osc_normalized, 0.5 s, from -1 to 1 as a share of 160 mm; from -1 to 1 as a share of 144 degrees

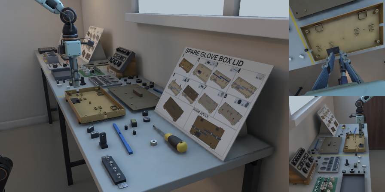R 573 -15 112, 0 0 -100, 29 -96 0, 22. Base. Camera 708 -1134 422, 14 93 -33, 99 -16 -1

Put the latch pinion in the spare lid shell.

[0.000, 0.000, 0.000, 0.000, 0.000, 0.000, 0.68, 0.306, -0.147, 0.021]
